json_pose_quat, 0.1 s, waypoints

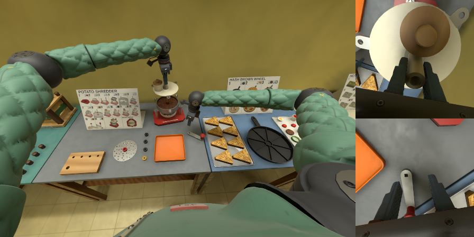R 643 -238 111, 5 7 -100, 80 -61 0, 43. L 844 -115 325, 0 0 -100, 100 0 0, 24. Base. Head -14 47. Camera 143 -24 740, 65 -16 -74, -24 -97 0
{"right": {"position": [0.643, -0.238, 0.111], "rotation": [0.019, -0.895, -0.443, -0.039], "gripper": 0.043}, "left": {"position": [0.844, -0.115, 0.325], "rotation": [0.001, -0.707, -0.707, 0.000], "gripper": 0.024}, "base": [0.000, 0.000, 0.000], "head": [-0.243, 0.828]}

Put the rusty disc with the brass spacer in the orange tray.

{"right": {"position": [0.680, -0.222, 0.145], "rotation": [0.036, -0.874, -0.481, -0.062]}, "left": {"position": [0.858, -0.081, 0.348], "gripper": 0.000}}
